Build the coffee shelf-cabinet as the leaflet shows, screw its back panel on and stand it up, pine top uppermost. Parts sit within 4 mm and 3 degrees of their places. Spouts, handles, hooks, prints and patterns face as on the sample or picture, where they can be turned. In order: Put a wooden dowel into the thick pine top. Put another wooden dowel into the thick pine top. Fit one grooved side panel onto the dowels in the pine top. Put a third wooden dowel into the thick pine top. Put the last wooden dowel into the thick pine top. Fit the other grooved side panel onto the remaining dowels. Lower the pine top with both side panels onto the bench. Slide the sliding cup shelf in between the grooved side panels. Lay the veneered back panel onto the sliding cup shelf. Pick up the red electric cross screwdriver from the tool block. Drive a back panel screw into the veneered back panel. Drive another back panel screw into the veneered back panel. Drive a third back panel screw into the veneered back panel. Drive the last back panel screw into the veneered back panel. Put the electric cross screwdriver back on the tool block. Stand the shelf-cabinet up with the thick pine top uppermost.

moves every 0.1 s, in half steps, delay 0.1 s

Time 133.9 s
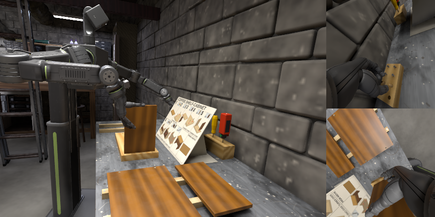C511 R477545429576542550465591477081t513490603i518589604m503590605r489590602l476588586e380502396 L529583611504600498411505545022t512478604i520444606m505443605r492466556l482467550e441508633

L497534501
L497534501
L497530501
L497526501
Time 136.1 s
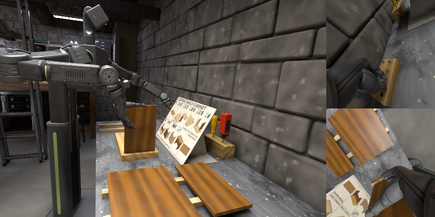C511 R477545429576542550465591477081t513490603i518589604m503590605r489590602l476588586e380502396 L529592611504600498411505545001t513468604i520456605m505454604r492466553l483467548e442514630

Lr500500498l500500498
Lr500500498
Lt500495498l500499498
Lr499499499
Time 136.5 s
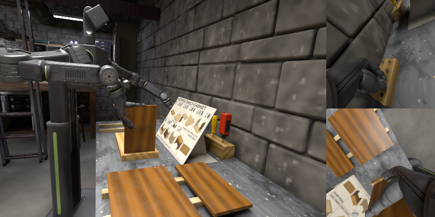C511 R477545429576542550465591477081t513490603i518589604m503590605r489590602l476588586e380502396 L529592611504600498411505545001t513468604i520456605m505454604r492467551l482467546e442514630

Lm500503499
hold
Lt501495499r500499499
L498488499
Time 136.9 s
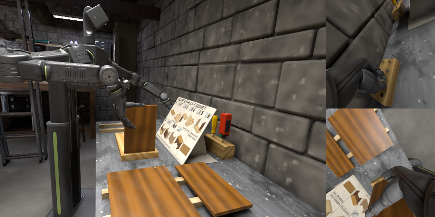C511 R477545429576542550465591477081t513490603i518589604m503590605r489590602l476588586e380502396 L529592611504600498411505545001t512468604i520456605m506454604r491466550l482466544e442514630

L498478499e501482507
L497468501e501474512
L496462498
L489462487500502500500
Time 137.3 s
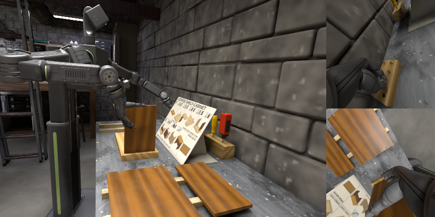C511 R477545429576542550465591477081t513490603i518589604m503590605r489590602l476588586e380502396 L529589611504600498411505545001t513468604i520456605m506455604r492465549l482466544e442512631

L476464469500506500500
L456474441498510499500
L439482418498512499500
L426490400498514499500
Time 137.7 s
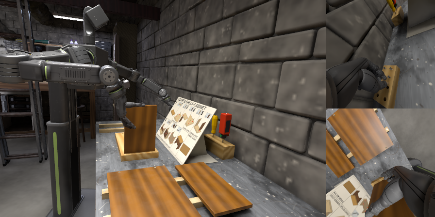C511 R477545429576542550465591477081t513490603i518589604m503590605r489590602l476588586e380502396 L526583607505600498412505548001t513468604i520456605m506455604r492465549l482466544e440506635

L421492393499516502500
L419492392499518502500
L420492390499518502500t501496498
L419492392499520502500
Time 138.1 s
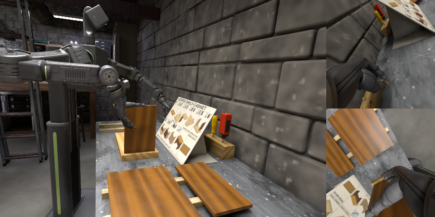C511 R477545429576542550465591477081t513490603i518589604m503590605r489590602l476588586e380502396 L513581589504600498417505555001t513468604i520456605m506455604r492465549l482466544e437503638

L419490392500520500500e499512497
L421490393500524500500t500494498
L421488393498526499500
L420490395497528501500
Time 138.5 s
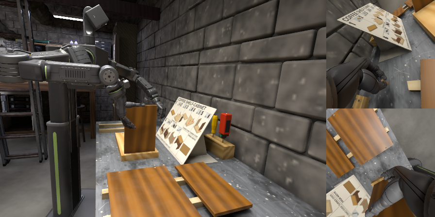C511 R477545429576542550465591477081t513490603i518589604m503590605r489590602l476588586e380502396 L500580570504600498424505565001t513469603i520456605m506455604r492465549l482466544e436505638

L420492395497530501500t501494499
L420494395499534502500
L421498396499538502500
L420504397500540500500e544520455
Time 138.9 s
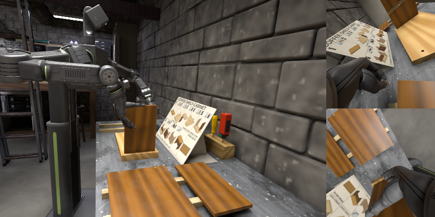C511 R477545429576542550465591477081t513490603i518589604m503590605r489590602l476588586e380502396 L486579552503600496437505577000t513468604i520456605m506455604r492465549l482466544e439509634

L420512397500542500500
L424520404500540500500t500496498
L431526412499536502500t500496499
L443526432497528501500t500497499i500502500m499502500l500500501
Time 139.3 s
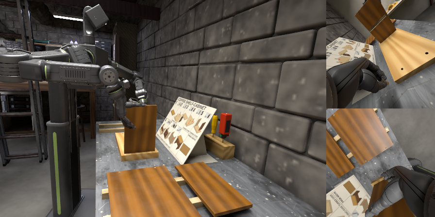C511 R477545429576542550465591477081t513490603i518589604m503590605r489590602l476588586e380502396 L473580534502600496457505590001t513468604i520456605m506455604r492465549l482466544e447513626

L458520451497520501500t501495498i500503499m499502499
L474512473498512499500
Lt500498499i500502499m500501499r500500501
Lt500498500
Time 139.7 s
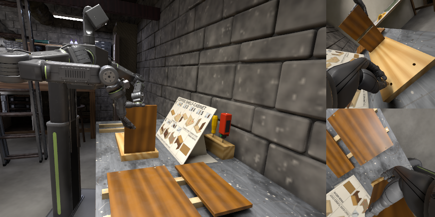C511 R477545429576542550465591477081t513490603i518589604m503590605r489590602l476588586e380502396 L465584524501600495470505595000t513468604i520456605m505455604r492465549l482466545e451518619

L499500502t500497500
Lt500496499
hold
Lt500497499i499501500m500502499
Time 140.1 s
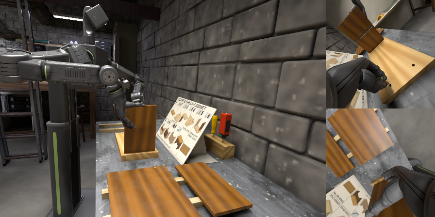C511 R477545429576542550465591477081t513490603i518589604m503590605r489590602l476588586e380502396 L465585523502600495471505596000t513468604i520456605m505454604r492465550l482466545e451518619

Lr500500501
L498498504l501500501
Li499502499
hold
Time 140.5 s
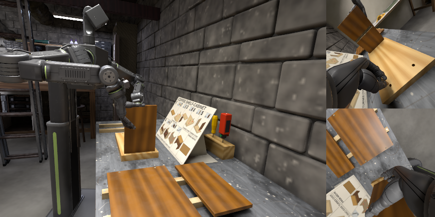C511 R477545429576542550465591477081t513490603i518589604m503590605r489590602l476588586e380502396 L465585523502600495471505596001t512468604i520456606m505454604r492465550l482466545e451518619

hold
L499506502
L501510503
L499514502
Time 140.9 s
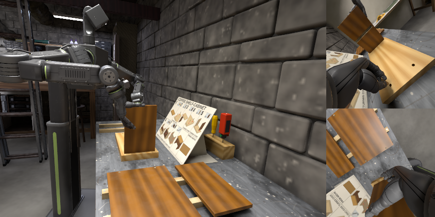C511 R477545429576542550465591477081t513490603i518589604m503590605r489590602l476588586e380502396 L465585524502600495471505596000t512468604i520456605m505454604r492465551l482466546e451518619

L498512504
L496508503
hold
L499502502
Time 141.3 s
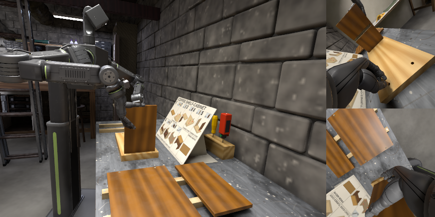C511 R477545429576542550465591477081t513490603i518589604m503590605r489590602l476588586e380502396 L465587524502600495471505596001t512468604i520456605m505454604r492465551l482466546e451519618

hold
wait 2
L497500501
hold
L497504501
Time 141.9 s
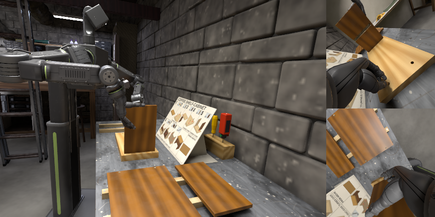C511 R477545429576542550465591477081t513490603i518589604m503590605r489590602l476588586e380502396 L465587524502600495471505596001t512468604i520456605m505454604r492465551l482466546e450519618

L497506501
L497508501
L497508501
L497508501
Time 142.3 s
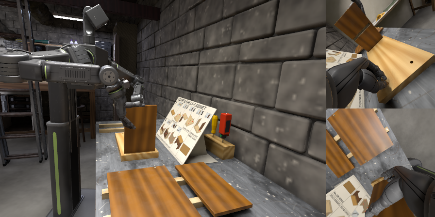C511 R477545429576542550465591477081t513490603i518589604m503590605r489590602l476588586e380502396 L465589524502600495471505596001t512468604i520456605m505454604r492465551l482466546e450520618

L497506501
L496504503t500496499m500503499
Li500503499r500500499l500500499
Lt501495498
Lt501496499
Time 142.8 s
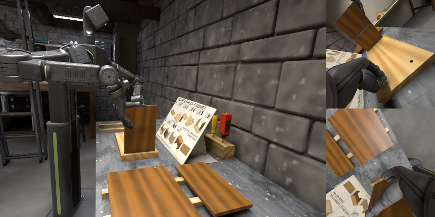C511 R477545429576542550465591477081t513490603i518589604m503590605r489590602l476588586e380502396 L465589524502600495471505596000t512468604i520457605m505454605r492465550l482466545e450521618

Li499502500r500500499l500500499
Lm500504499
L497496501m500503499
L496488503t500498499i500501499
L498484504t500499500m500502499r500500501l500500501
L499480502
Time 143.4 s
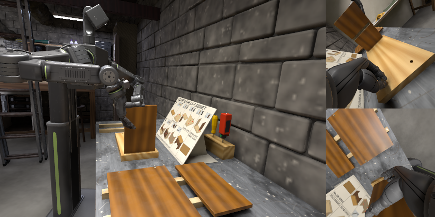C511 R477546429576542550465591477081t513490603i518589604m503590605r489590602l476588586e380502396 L465589524502600495471505596000t512468604i520457606m505454605r492465549l482466545e450521618

L499484502t500501500i500500501r500500502l500501502
Lt500501500i500500501m500501500r500500502
Li500496500m500498501r500501504l500501504
Lt500500501i500497500r500501504
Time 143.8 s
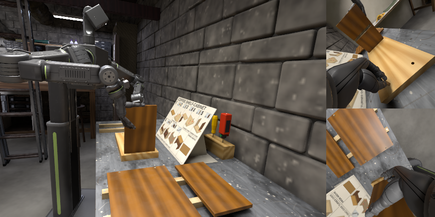C511 R477545429576542550465591477081t513490603i518589604m503590605r489590602l476588586e380502396 L465586524502600495471505596000t512468604i520456606m505456604r492465551l482467546e451519618

Li500495501l501500503
Li500499500
Lr500500501
Li500501499
L497504501
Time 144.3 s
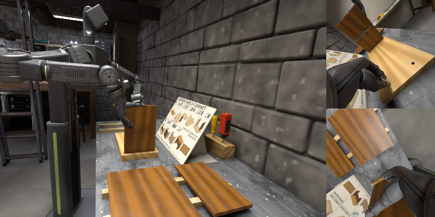C511 R477545429576542550465591477081t513490603i518589604m503590605r489590602l476588586e380502396 L465586524502600495471505596001t512468605i520454605m505454605r492466555l482467550e451519618

L497508501
L499510502
L499510502
L499508502
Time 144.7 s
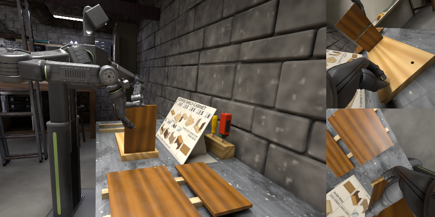C511 R477545429576542550465591477081t513490603i518589604m503590605r489590602l476588586e380502396 L465588524502600495471505596001t512468605i520454605m505454605r492466556l482467550e450520618

hold
hold
L497502501
Lt501499499
Lm500499500
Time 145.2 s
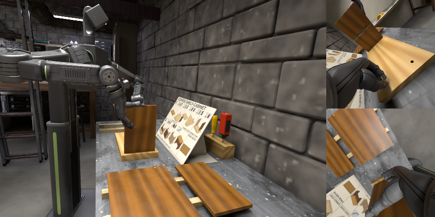C511 R477545429576542550465591477081t513490603i518589604m503590605r489590602l476588586e380502396 L465589524502600495471505596002t512469605i520454605m505454605r492466556l482467550e450520618

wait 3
L497502501
L497504501t500498500
L497506501
L497508501
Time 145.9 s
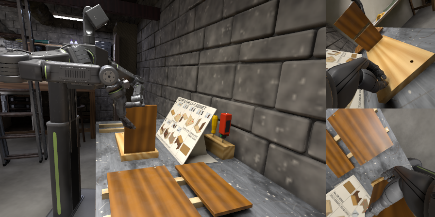C511 R477545429576542550465591477081t513490603i518589604m503590605r489590602l476588586e380502396 L465589524502600495471505596002t513468604i520454605m505453605r492466556l482467550e450521618

L499510502m500501500
L499508502
L499508502
hold
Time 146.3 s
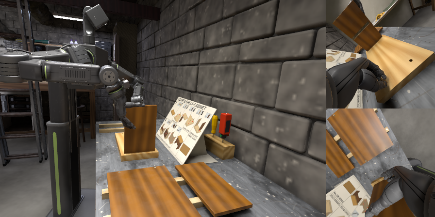C511 R477545429576542550465591477081t513490603i518589604m503590605r489590602l476588586e380502396 L465591524502600495471505596002t513468605i520454605m505453605r492466556l482467550e450521618

Lt501498499
hold
hold
Lt500504500i500494500m501495500
Lt500510500i500490500m501489500
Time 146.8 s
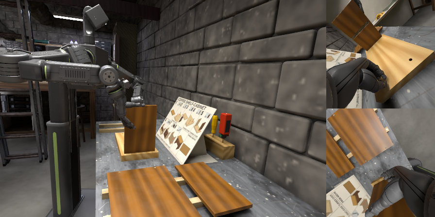C511 R477545429576542550465591477081t513490603i518589604m503590605r489590602l476588586e380502396 L465591524502600495471505596002t513468604i520454605m505453605r492466556l482467550e450522617

Lt500512500m500488500
Lt500507500m500494500
Lm499499500
hold
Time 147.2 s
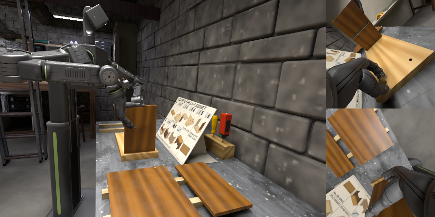C511 R477545429576542550465591477081t513490603i518589604m503590605r489590602l476588586e380502396 L465591524502600495471505596023t513479604i520444605m505443605r492466556l482467550e450522617

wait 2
L499492502
L497478501
L497464501
L499458502e512472506
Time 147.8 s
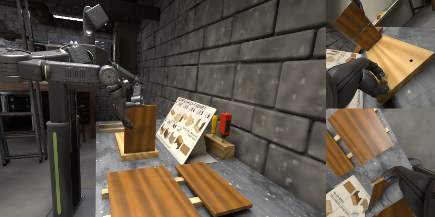C511 R477545429576542550465591477081t513490603i518589604m503590605r489590602l476588586e380502396 L465589524502600495471505596022t513479604i520444605m505443605r492466556l482467550e450521618

L499464506
L501478516
L500492522
L502500526
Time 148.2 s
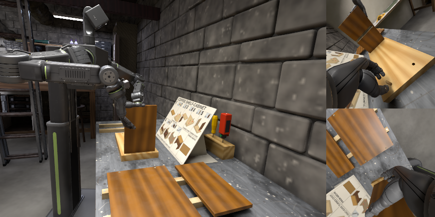C511 R477546429576542550465591477081t513490603i518589604m503590605r489590602l476588586e380502396 L465584525502600495471505596022t513479604i520444605m505443605r492466556l482467550e451517619

L501504521
L502502514
hold
hold
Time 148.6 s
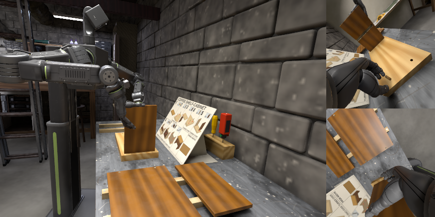C511 R477545429576542550465591477081t513490603i518589604m503590605r489590602l476588586e380502396 L466584528502600495471505596022t513479604i520444605m505443605r492466556l482467550e450516622

hold
L499504502
L498508504
L498510504
L498510504
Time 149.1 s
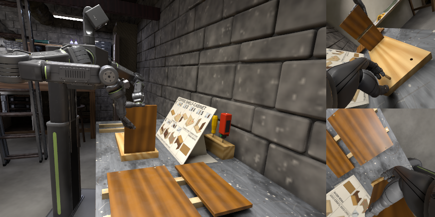C511 R477545429576542550465591477081t513490603i518589604m503590605r489590602l476588586e380502396 L466585528502600495471505596022t513479604i520444605m505443605r492466556l482467550e450516622

L499512502
L499514502
L497516501
L498518504
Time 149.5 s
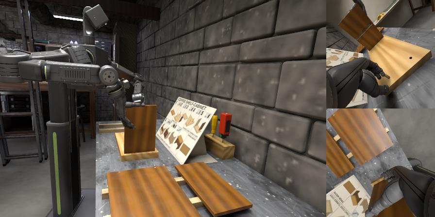C511 R477545429576542550465591477081t513490603i518589604m503590605r489590602l476588586e380502396 L466587528502600495471506596022t513479604i520444605m505443605r492466556l482467550e449517622

L498520504
L498522504502500501500i500498501
L498524504
L498524504
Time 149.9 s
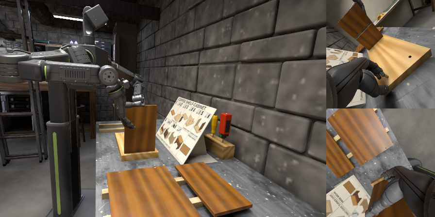C511 R477545429576542550465591477081t513490603i518589604m503590605r489590602l476588586e380502396 L466589528502600494471506596022t513479604i520445605m505443605r492466556l482467550e449518621

L498522504
L497522505i501496501
Li501495502
hold
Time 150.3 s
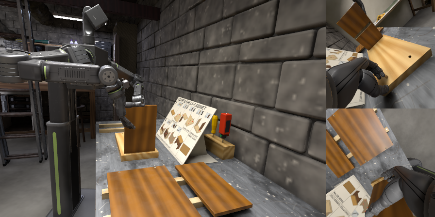C511 R477545429576542550465591477081t513490603i518589604m503590605r489590602l476588586e380502396 L466590528502600493471507596021t513479604i519446604m505443605r492466556l482467550e449518621

Li501494503
hold
Li502493503
L499518506
L497502505i502492503
L498484508
L505468516504494500500i501492502
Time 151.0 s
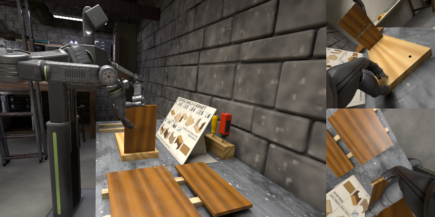C511 R477545429576542550465591477081t513490603i518589604m503590605r489590602l476588586e380502396 L466589528502600493471507595022t513479604i520445605m505443605r492466556l482467550e449518621

L519458528503486499500i500497500
L538462556500472500500i499503498
L557476582500460500500i499505498
L570486600500450500500
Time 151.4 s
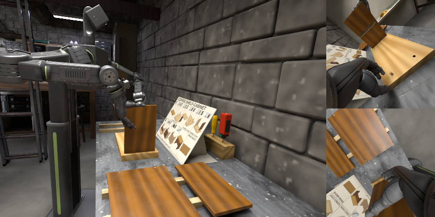C511 R477545429576542550465591477081t513490603i518589604m503590605r489590602l476588586e380502396 L469584532502600495464505593025t513479604i521439607m505443605r492466556l482467550e447515625

L579492604500446500500
L583494604500444500500i500501500e460482538
L585496605501444498500
L584498603501444498500
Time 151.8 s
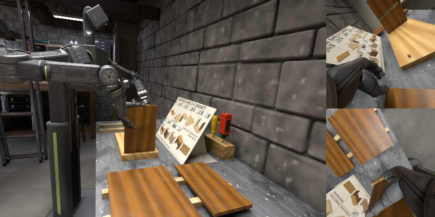C511 R477545429576542550465591477081t513490603i518589604m503590605r489590602l476588586e380502396 L482582550502600496437505578023t513479604i520443605m505443605r492466556l482467550e439512634

L585500601501442498500
L585502601500442500500
L588502600503440499500
L588502600503442499500
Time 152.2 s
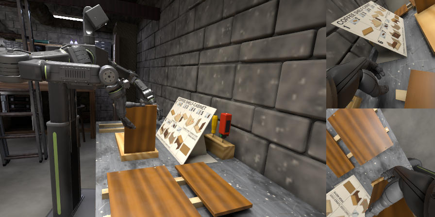C511 R477545429576542550465591477081t513490603i518589604m503590605r489590602l476588586e380502396 L497582567504600497415505552023t513479604i520443605m505443605r492466556l482467550e434511637

L588502600501442498500
L588502600501442498500e517502489
L586502599501442498500
L586502599501444498500
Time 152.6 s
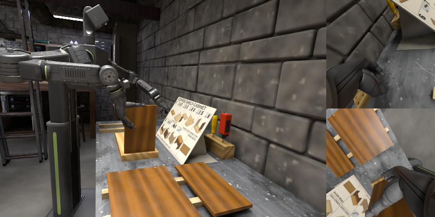C511 R477545429576542550465591477081t513490603i518589604m503590605r489590602l476588586e380502396 L513582585504600499402505520023t513479604i520443605m505443605r492466556l482467550e435511636

L583502600501446498500
L579502595500448500500
L573502590502452501500
L559500574503462499500
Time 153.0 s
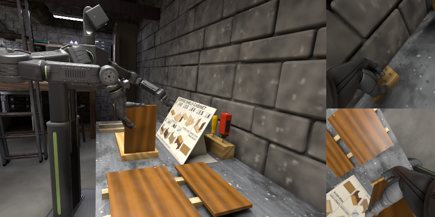C511 R477545429576542550465591477081t513490603i518589604m503590605r489590602l476588586e380502396 L527583602505600500401505488023t513479604i520443605m505443605r492466556l482467550e440512633

L542498554503472499500
L523498530
L510498512
L503500504501498498500
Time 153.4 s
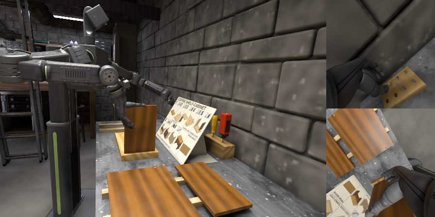C511 R477545429576542550465591477081t513490603i518589604m503590605r489590602l476588586e380502396 L536583613504600501405504469023t513479604i520443605m505443605r492466556l482467550e444514628

hold
L498500499
hold
L498500499
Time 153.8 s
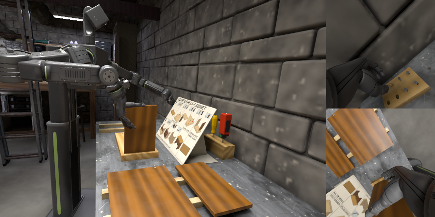C511 R477545429576542550465591477081t513490603i518589604m503590605r489590602l476588586e380502396 L536583613505600502405505468023t513479604i520443605m505443605r492466556l482467550e445514628

L498512499
L498526499
L499534497
L498534499
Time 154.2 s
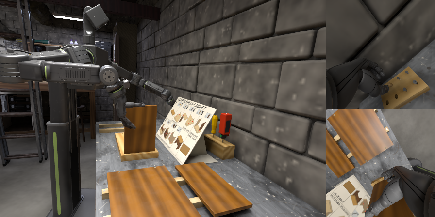C511 R477545429576542550465591477081t513490603i518589604m503590605r489590602l476588586e380502396 L536585613505600502405505468023t513479604i520443605m505443605r492466556l482467550e445515627

L498530499e507510486
L497526501e508506489
L498518499
hold
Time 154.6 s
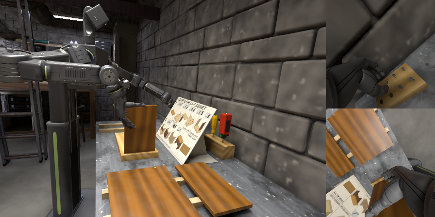C511 R477545429576542550465591477081t513490603i518589604m503590605r489590602l476588586e380502396 L536591613504600502405505468023t513479604i520443605m505443605r492466556l482467550e446517625

hold
L497498501
hold
Lt500498500i500503500m500503500
Lt500496500i500505500m500505500
Lt500496500i500505500m500505500
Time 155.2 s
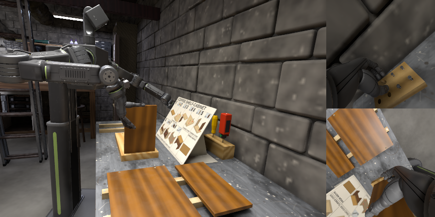C511 R477545429576542550465591477081t513490603i518589604m503590605r489590602l476588586e380502396 L536592613505600502405505468022t513478604i520444605m505444605r492466556l482467550e446517625

Lt500496500i500505500m500505500
Lt500496500i500505500m500505500
Li500505500m500505500
Lt500496500
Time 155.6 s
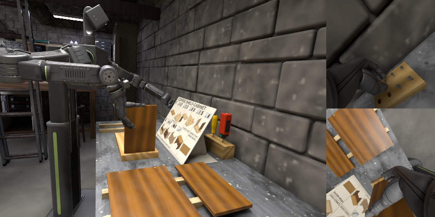C511 R477545429576542550465591477081t513490603i518589604m503590605r489590602l476588586e380502396 L536592613505600502405505468010t513473604i520450605m505450605r492466556l482467550e446517625

Lt499496500
Lt500499500
Lt500495499i499503499m500503499r500500499l500500499
Lt500499500i500501500m500501500r499500500
